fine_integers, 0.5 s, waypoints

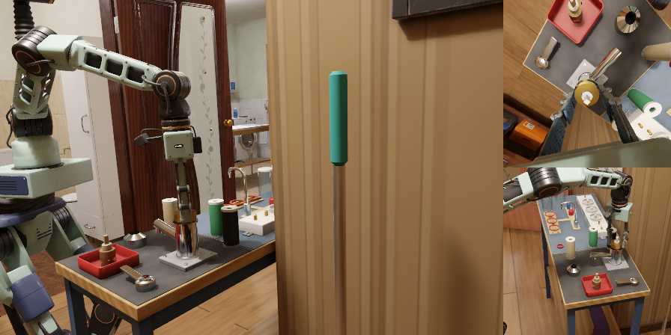R 629 -191 124, 2 0 -100, -48 88 -1, 50. Camera 1028 -974 365, -28 94 -17, 96 28 -5
62879,-19056,12420,-7675,30227,-42,4993

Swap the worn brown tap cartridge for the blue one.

62617,-19009,12394,9282,29906,187,3896
